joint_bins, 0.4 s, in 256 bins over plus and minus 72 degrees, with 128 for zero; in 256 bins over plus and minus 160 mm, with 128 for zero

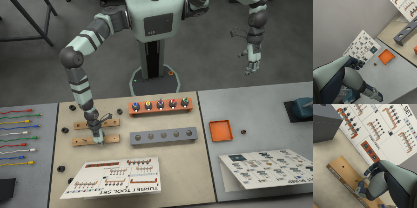R joints 111 41 6 82 -1 7 -35, 561 -427 48, 0 0 -100, 99 -13 0, 11, tips 14 23 91, 14 56 92, 6 37 62, -9 34 55. L joints 156 -14 -59 124 -56 -11 -15, 429 344 355, 0 0 -100, -100 0 0, 81, tips 13 10 103, 18 -89 104, 3 -89 105, -11 -90 102. Torso joints 760. Base. Camera 785 -162 1087, -33 7 -94, 23 97 0

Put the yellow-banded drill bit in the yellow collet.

128 128 128 128 128 128 128 10 128 132 128 129 124 128 128 128 128 128 128 128 128 128 128 128 128 128 128 255 128 128 128 128 128 128 128 128 128 128 128 128 128 128 128 128
